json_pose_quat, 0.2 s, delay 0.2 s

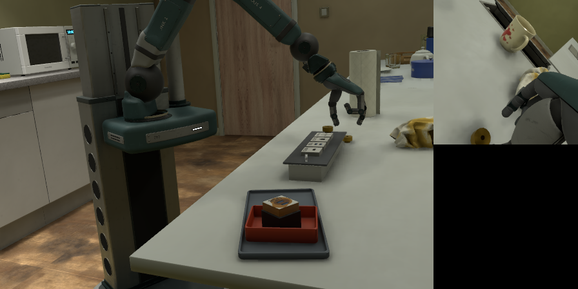R 457 406 61, -1 0 -100, 72 69 0, 29, tips 15 17 124, 15 77 125, 6 44 74. Base. Camera 1216 -565 318, -80 55 -24, 58 81 -8
{"arm": {"position": [0.457, 0.406, 0.061], "rotation": [0.002, -0.393, -0.920, 0.001], "gripper": 0.029, "thumb": [0.015, 0.017, 0.124], "index": [0.015, 0.077, 0.125], "middle": [0.006, 0.044, 0.074]}, "base": [0.000, 0.000, 0.000]}

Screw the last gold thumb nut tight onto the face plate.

{"arm": {"position": [0.456, 0.405, 0.041], "rotation": [0.001, -0.394, -0.919, 0.001]}}
